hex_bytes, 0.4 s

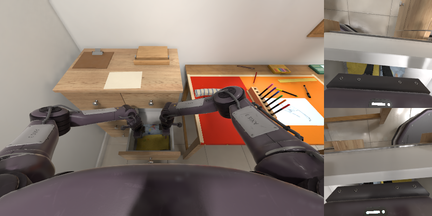R 21 771 296, -5 100 -3, 1 -3 -100, 22. L -151 772 278, 5 100 -3, -1 3 100, 22. Base. Head 0 56. Camera 1350, 0 83 56, 100 0 0

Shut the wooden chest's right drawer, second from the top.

7E383C6508407F27FCCDE7EA7F86537BF7FA802CCA800800800800800
